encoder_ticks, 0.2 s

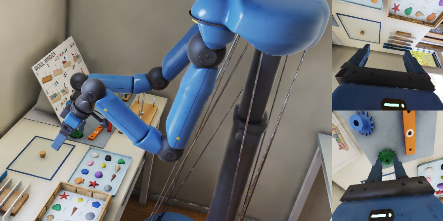R joints -17 26 62 0 -88 -63, 567 -72 48, 1 0 -100, -98 18 -1, 34. L joints 13 2 129 6 -106 -10, 482 285 248, 43 0 -90, 0 100 0, 94. Torso joints 706. Base. Camera 31 1371 1071, 10 -86 -50, -97 -20 15
1860,2341,2756,2045,1051,1327,34,2193,2074,3515,2112,837,1933,94,706,0,0,2048

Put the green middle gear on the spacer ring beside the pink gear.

1861,2347,2722,2045,1077,1326,34,2193,2073,3515,2112,838,1933,94,706,0,0,2048
